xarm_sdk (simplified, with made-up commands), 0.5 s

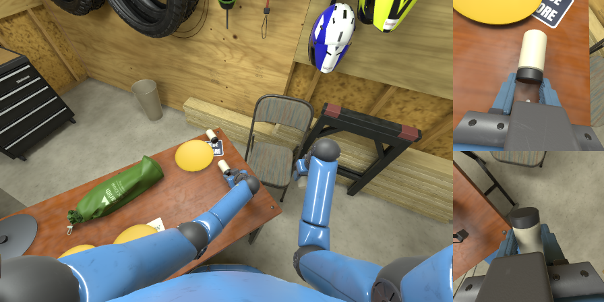R 479 -305 183, 14 -3 -99, 5 -100 4, 41. L 574 -16 22, 59 34 -73, 50 -86 0, 41. Base. Head 0 54. Camera 103 0 875, 59 0 -81, 0 -100 0
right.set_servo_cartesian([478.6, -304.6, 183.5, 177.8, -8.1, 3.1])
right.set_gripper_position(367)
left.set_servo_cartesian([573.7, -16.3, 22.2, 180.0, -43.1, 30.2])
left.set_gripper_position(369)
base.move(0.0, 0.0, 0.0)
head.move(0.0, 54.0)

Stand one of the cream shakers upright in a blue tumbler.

right.set_servo_cartesian([479.7, -294.1, 181.9, 173.8, -5.8, 33.9])
right.set_gripper_position(279)
left.set_servo_cartesian([573.2, -7.1, 110.6, 176.6, -42.0, 33.4])
left.set_gripper_position(281)
